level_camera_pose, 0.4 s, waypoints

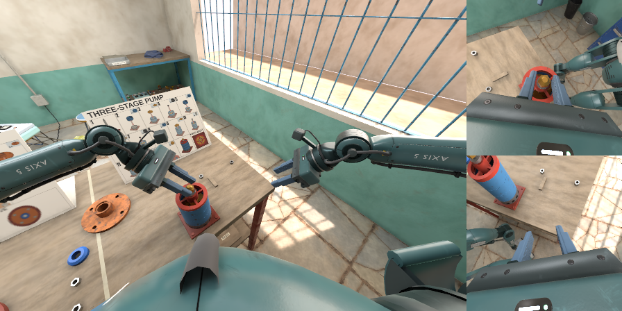R 138 381 309, -60 77 21, 31 -1 95, 46. L -123 352 253, 70 71 -5, -7 0 -100, 32. Base. Camera 531, 0 68 73, 100 0 0
R534595327440577521531499595046 L469588313570571495493500400032 B500500500

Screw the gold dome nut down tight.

L469588313568573495493500400031
